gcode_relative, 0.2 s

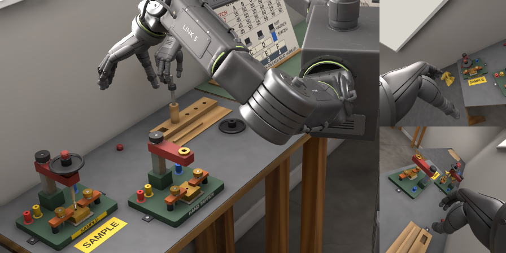R 531 -216 224, 0 1 -100, 37 93 1, 38, tips 13 14 104, 20 65 106, 5 64 105, -8 33 56, -18 33 50. L 441 310 472, 0 0 -100, -100 0 0, 81, tips 13 10 103, 18 -89 104, 3 -90 105, -11 -90 102, -24 -88 86. Base. Camera 3 1350 1010, 26 -83 -50, -96 -26 -7

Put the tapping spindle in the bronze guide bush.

T1 G91 G1 X15.8 Y-40.3 Z0.2 A-0.1 B0.0 C0.3 S38.1
